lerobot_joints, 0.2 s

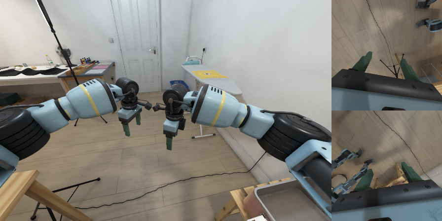R joints 116 13 -82 80 -92 97 -4, 541 -28 419, -5 2 -100, 94 -34 -5, 80. L joints 119 22 -87 68 -90 96 -65, 615 162 417, -5 3 -100, -93 35 6, 80. Torso joints 378. Base. Head 0 34. Camera 213 1 798, 82 0 -57, 0 -100 0
{"right_j1.pos": 115.6, "right_j2.pos": 13.2, "right_j3.pos": -81.7, "right_j4.pos": 79.6, "right_j5.pos": -91.7, "right_j6.pos": 97.0, "right_j7.pos": -4.0, "right_grip.pos": 72, "left_j1.pos": 119.1, "left_j2.pos": 22.3, "left_j3.pos": -86.8, "left_j4.pos": 67.6, "left_j5.pos": -90.5, "left_j6.pos": 96.5, "left_j7.pos": -65.3, "left_grip.pos": 72, "t1.pos": 378.0, "forward.pos": 0.0, "left.pos": 0.0, "turn_left.pos": 0.0, "pan.pos": 0.1, "tilt.pos": 34.5}

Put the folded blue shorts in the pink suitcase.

{"right_j1.pos": 115.7, "right_j2.pos": 13.2, "right_j3.pos": -81.7, "right_j4.pos": 79.9, "right_j5.pos": -91.8, "right_j6.pos": 97.0, "right_j7.pos": -3.8, "right_grip.pos": 72, "left_j1.pos": 119.1, "left_j2.pos": 22.4, "left_j3.pos": -86.8, "left_j4.pos": 67.9, "left_j5.pos": -90.5, "left_j6.pos": 96.5, "left_j7.pos": -65.3, "left_grip.pos": 72, "t1.pos": 378.0, "forward.pos": -3.3, "left.pos": 7.0, "turn_left.pos": 7.0, "pan.pos": 0.1, "tilt.pos": 34.4}
